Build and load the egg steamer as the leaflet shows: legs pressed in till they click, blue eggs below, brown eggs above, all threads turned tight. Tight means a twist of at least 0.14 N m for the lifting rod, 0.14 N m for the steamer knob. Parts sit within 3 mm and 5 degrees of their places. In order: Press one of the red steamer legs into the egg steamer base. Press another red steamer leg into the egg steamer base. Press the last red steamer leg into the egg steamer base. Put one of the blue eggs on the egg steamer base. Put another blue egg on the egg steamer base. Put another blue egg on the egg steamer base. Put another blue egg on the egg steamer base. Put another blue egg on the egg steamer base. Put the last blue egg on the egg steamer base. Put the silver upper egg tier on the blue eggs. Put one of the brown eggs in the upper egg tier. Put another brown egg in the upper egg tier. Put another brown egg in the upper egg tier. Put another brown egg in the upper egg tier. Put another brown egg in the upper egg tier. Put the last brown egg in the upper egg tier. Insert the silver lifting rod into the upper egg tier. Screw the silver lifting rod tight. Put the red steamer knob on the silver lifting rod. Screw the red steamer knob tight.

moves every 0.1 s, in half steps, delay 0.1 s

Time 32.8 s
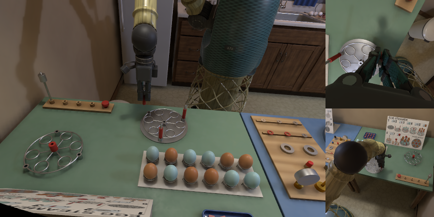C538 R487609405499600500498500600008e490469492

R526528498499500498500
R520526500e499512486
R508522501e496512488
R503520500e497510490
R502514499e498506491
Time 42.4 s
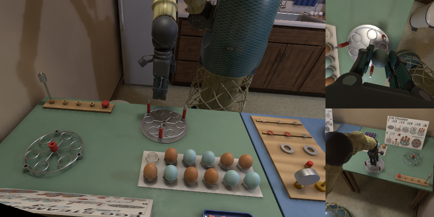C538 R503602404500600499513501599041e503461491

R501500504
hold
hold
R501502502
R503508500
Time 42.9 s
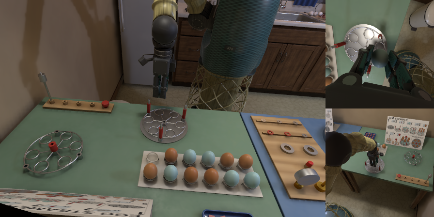C538 R503602406500600499514501599041e503460492

R502520499
R502540499
R502558499e491526464
R502566499
R500566500
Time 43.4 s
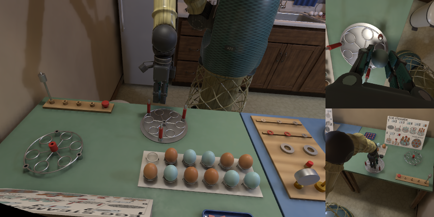C538 R503611406500600500514500599041e503464487

R501552502
R500536500
R500524500
R500518500
hold
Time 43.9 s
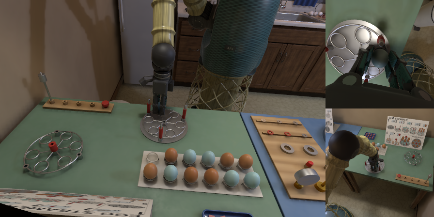C538 R503624406500600500514500599041e503471478

R503502500
hold
hold
R500500500
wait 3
R502500499500500500512
hold
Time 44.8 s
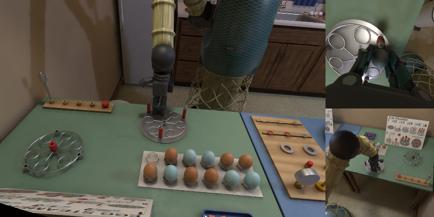C538 R503625406500600499514501599041e503470478

hold
hold
R500496500
R501490502
R503476500
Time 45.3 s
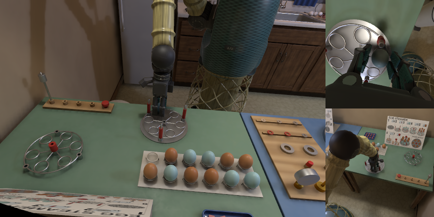C538 R503624406500600499514501599053e503470479

R503458498
R508444494
R516440485e508476524
R527448470e513486510
R540462450
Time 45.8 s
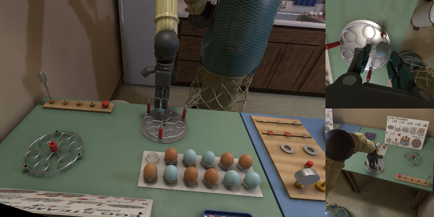C538 R506612403500600499514501599053e505465484

R550476433
R552486419
R550496413e528532441
R548502407e524538439
R542506403
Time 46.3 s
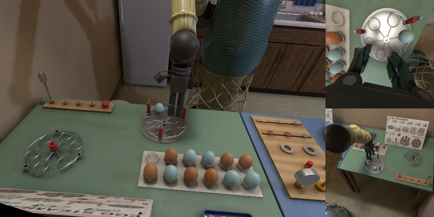C538 R519607383500600500514500599053e513468474

R537508402
R534510402
R528512404
R520512410e516560445
R512510423
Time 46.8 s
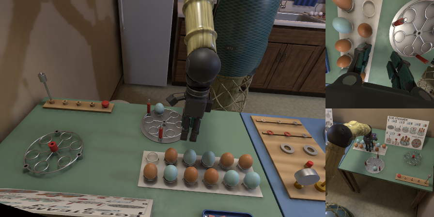C538 R528609356500600500514500599053e522481457

R507510442
R502506463
R500502477
hold
hold
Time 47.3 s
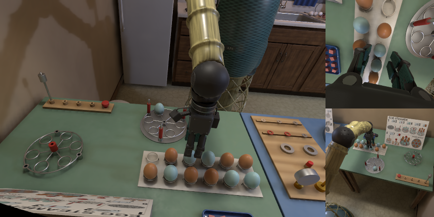C538 R530611344500600500514500599053e524492448

hold
hold
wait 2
R498502501
hold
hold
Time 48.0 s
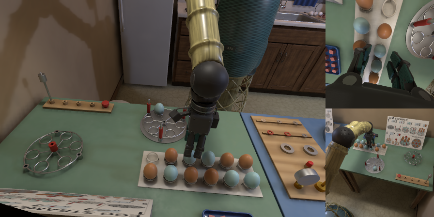C538 R529611345500600499514501599053e524492448

hold
R500504500
R500514500
R500528500
R503540500
R503544500
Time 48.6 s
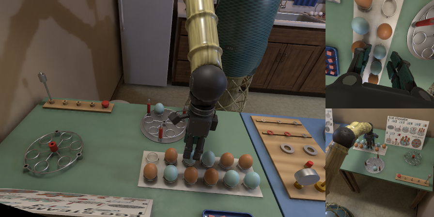C538 R529615345500600499514501599053e524494447

R500544500e492526486
R500532500
R500520500
hold
hold
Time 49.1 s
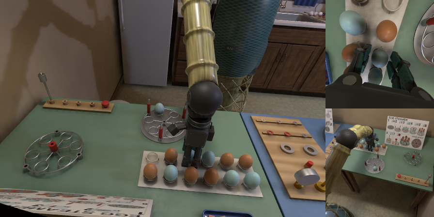C538 R529625345500600500514500599053e523499444

hold
hold
R500500500502500499486
hold
hold
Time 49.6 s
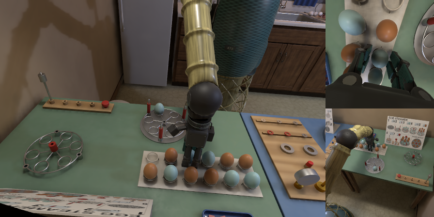C538 R529625345500600500514500599043e523499444

hold
R500494500
R500486500
R501474504
R500460510500502500500
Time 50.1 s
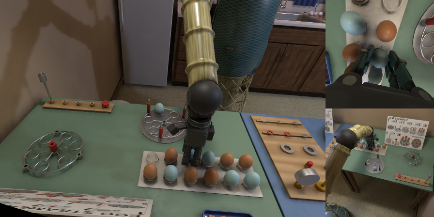C538 R529623345500600500514500599041e523499444

R498450524500504500500
R494446542500506500500
R491452564500506500500e488434551
R488462584500506500500e483430560
R486470595500506500500e482432563
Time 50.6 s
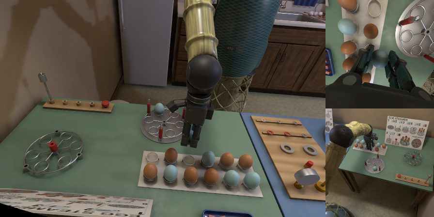C538 R528610356500600499518501598040e522486453

R486474598502506499500
R483480598503508500500
R483484598503508500500
R483486598502506499500e485450564
R483488598502506499500e482456563
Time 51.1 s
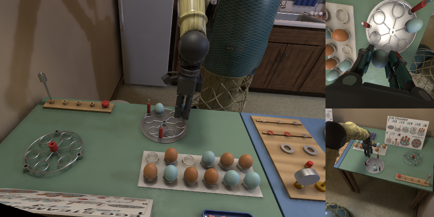C538 R523605383500600499524501597040e519468471

R485490586503506500500e489462556
R487492570503506500500
R490494550
R492496533500504500500
R495498516
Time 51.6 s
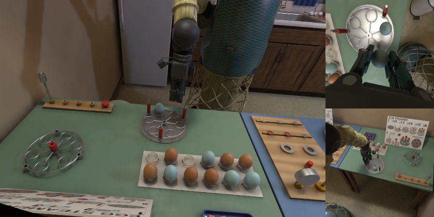C538 R520603402500600499529500596041e516458485

R499498506503500500500
hold
hold
R500508500
R500520500
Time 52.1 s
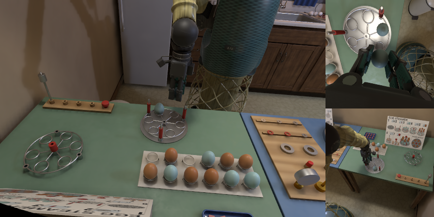C538 R519603403500600500529500596041e517457486

R502542499
R502560499e494530462
R502568499
R500566500
R500552500500500500500
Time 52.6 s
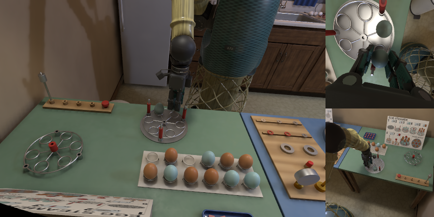C538 R519617403500600501529499596041e516463478

R500536500
R501526502
R501518502
R500508500
hold
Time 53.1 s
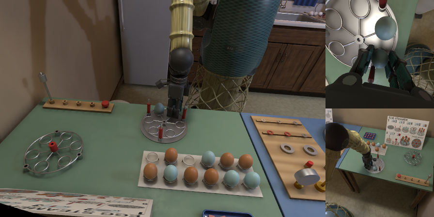C538 R519625403500600501529499596041e517469472

hold
R500500500
hold
hold
hold
R500500500500500500512
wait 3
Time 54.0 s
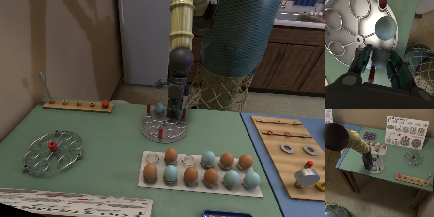C538 R519625403500600501529499596053e516469472

R502498499
R502492499
R503478500
R501458502500498500500
R500444497500496500500
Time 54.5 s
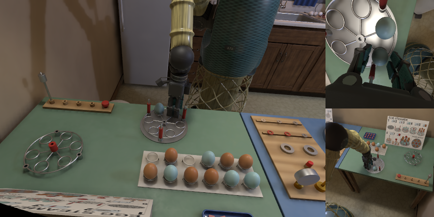C538 R519622403500600501529499596053e517467473

R499442488500494500500
R498448474500492500500e488488521
R498460454500490500500e487504502
R497474432500490500500e488520481
R495488414500490500500
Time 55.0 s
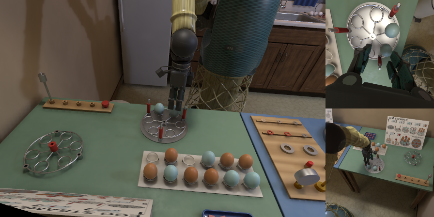C538 R519608395500600500522500598053e515463479

R494496402500490500500
R493500398500490500500
R495502396498490501500e494556445
R495504396498488501500
R490508397497490500500
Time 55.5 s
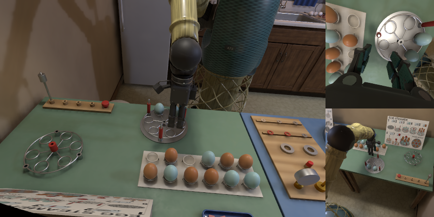C538 R517607368500600501512499599053e514475466

R492508396497490500500
R490508397497490500500
R490510400498490501500e505580444
R490512407498490501500
R490512423496492501500
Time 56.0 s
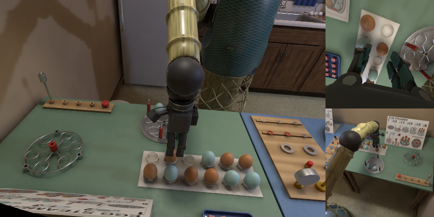C538 R514609341501600501503499600053e515496449

R494508442496494501500
R495504464498496501500
R497504480498498501500
R498502491
hold
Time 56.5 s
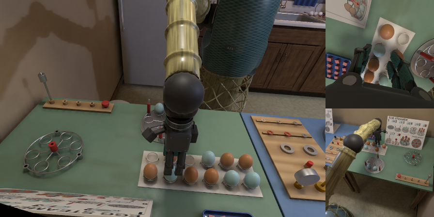C538 R513611329500600500499500600053e517509441

hold
hold
R500506500
R500514500
R500530500
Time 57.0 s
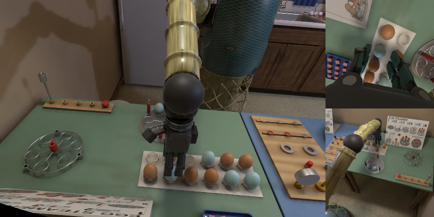C538 R513612329500600500499500600053e517509441

R500540500
R503544500
R501542502
R500532500
R500518500
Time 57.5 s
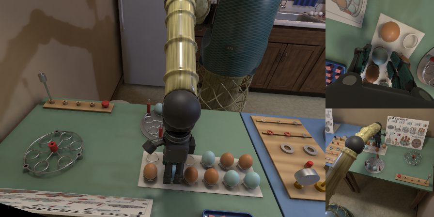C538 R513623329500600500499500600053e518514439

R500508500
hold
hold
R500500500500498500486
hold
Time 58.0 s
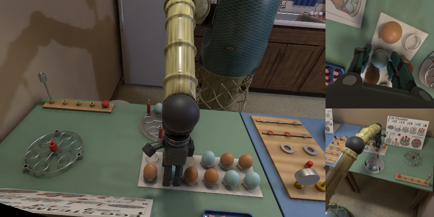C538 R513625329500600500499500600052e518516438

R501498502500500500500
Re491502502
hold
R500492500
R502480499
